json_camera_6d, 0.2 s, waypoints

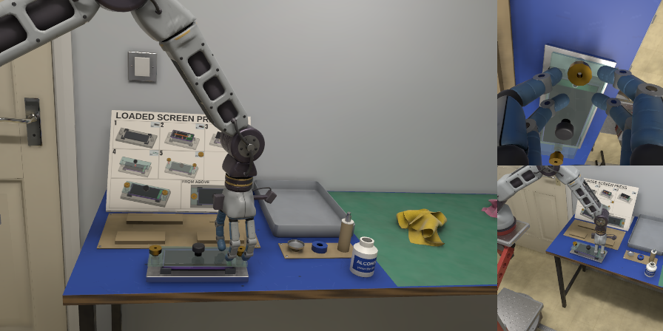R -34 188 983, -8 95 30, 39 31 -87, 40, tips 18 -28 147, 18 28 146, -18 22 145, -18 -22 146. Base. Camera 540, 8 -95 -31
{"arm": {"position": [-0.034, 0.188, 0.983], "rotation": [0.918, -0.046, 0.394, 0.388, 0.312, -0.868], "gripper": 0.040, "thumb": [0.018, -0.028, 0.147], "index": [0.018, 0.028, 0.146], "middle": [-0.018, 0.022, 0.145], "ring": [-0.018, -0.022, 0.146]}, "base": [0.000, 0.000, 0.000]}

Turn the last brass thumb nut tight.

{"arm": {"position": [-0.034, 0.188, 0.983], "rotation": [0.918, -0.046, 0.393, 0.387, 0.312, -0.868], "gripper": 0.039, "thumb": [0.018, -0.028, 0.147], "index": [0.018, 0.027, 0.146], "middle": [-0.018, 0.026, 0.147], "ring": [-0.018, -0.026, 0.147]}, "base": [0.000, 0.000, 0.000]}
